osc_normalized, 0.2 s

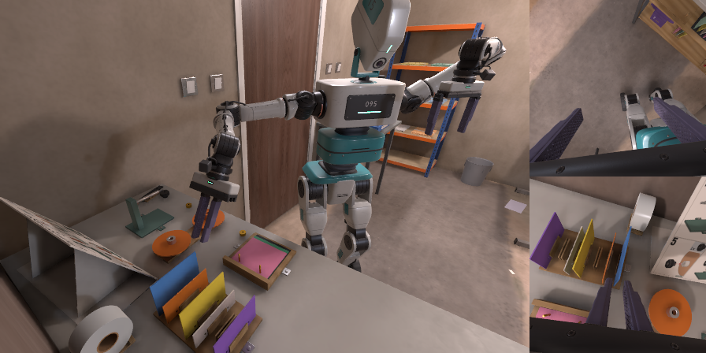R 478 -668 159, 35 -36 -86, -63 -77 6, 20. L 304 216 350, 0 0 -100, 0 -100 0, 128. Base. Camera 1025 -593 623, -87 17 -47, 19 98 0

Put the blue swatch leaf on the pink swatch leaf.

[0.063, -0.082, -0.035, 0.110, 0.011, -0.104, 0.68, 0.000, 0.000, 0.000, 0.000, 0.000, 0.000, -1.00, 0.000, 0.000, 0.000]
